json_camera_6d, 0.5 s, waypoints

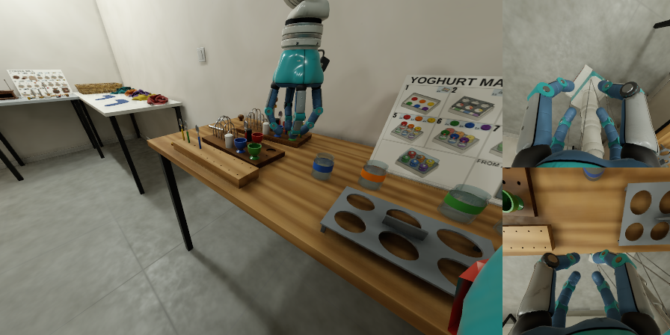R 77 -76 335, 0 87 50, 1 50 -87, 30, tips 0 -22 123, 22 0 123, 0 22 123, -22 0 123. L -425 112 13, 1 86 51, -46 -46 76, 49, tips 0 31 123, 31 0 123, 0 -31 123, -32 0 123. Base. Head -36 30. Camera 284, 0 -87 -50
{"right": {"position": [0.077, -0.076, 0.335], "rotation": [1.000, -0.007, 0.009, 0.011, 0.500, -0.866], "gripper": 0.030, "thumb": [0.000, -0.022, 0.123], "index": [0.022, 0.000, 0.123], "middle": [0.000, 0.022, 0.123], "ring": [-0.022, 0.000, 0.123]}, "left": {"position": [-0.425, 0.112, 0.013], "rotation": [-0.888, 0.241, -0.391, -0.459, -0.455, 0.763], "gripper": 0.049, "thumb": [0.000, 0.031, 0.123], "index": [0.031, 0.000, 0.123], "middle": [0.000, -0.031, 0.123], "ring": [-0.032, 0.000, 0.123]}, "base": [0.000, 0.000, 0.000], "head": [-0.629, 0.525]}

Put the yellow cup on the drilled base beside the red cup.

{"right": {"position": [0.078, -0.076, 0.336], "rotation": [1.000, -0.007, 0.009, 0.011, 0.499, -0.867], "gripper": 0.030, "thumb": [0.000, -0.022, 0.123], "index": [0.022, 0.000, 0.123], "middle": [0.000, 0.022, 0.123], "ring": [-0.022, 0.000, 0.123]}, "left": {"position": [-0.425, 0.112, 0.015], "rotation": [-0.889, 0.240, -0.391, -0.459, -0.454, 0.764], "gripper": 0.050, "thumb": [0.000, 0.031, 0.122], "index": [0.031, 0.000, 0.123], "middle": [0.000, -0.031, 0.122], "ring": [-0.032, 0.000, 0.123]}, "base": [-0.034, -0.002, 0.037], "head": [-0.628, 0.525]}
